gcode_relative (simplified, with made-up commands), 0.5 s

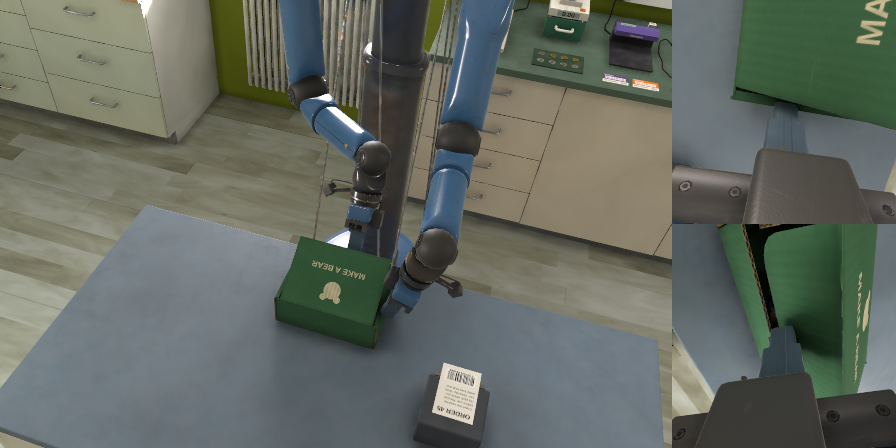R 463 63 107, 50 0 -87, 87 -1 50, 0. L 567 174 89, 1 -30 -95, -100 1 -1, 0. Base. Camera 1367 273 1133, -68 -19 -71, -31 95 4

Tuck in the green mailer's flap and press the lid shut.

T1 G91 G1 X-1.6 Y-0.4 Z-7.0 A0.0 B0.0 C0.0 S0.3
T2 G91 G1 X0.0 Y0.0 Z0.0 A0.0 B0.0 C0.0 S0.4
